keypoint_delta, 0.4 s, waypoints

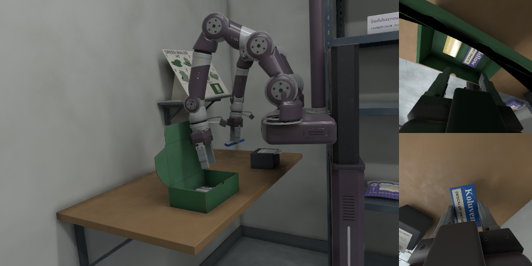R 168 333 1747, -13 99 -9, -24 6 97, 55. L 9 298 1162, 15 99 -6, 32 0 95, 70. Base. Camera 433, -1 16 99, 100 8 0

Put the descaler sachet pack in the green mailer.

R455473359523502515577500499 L500500500500499500500500500 B500500500
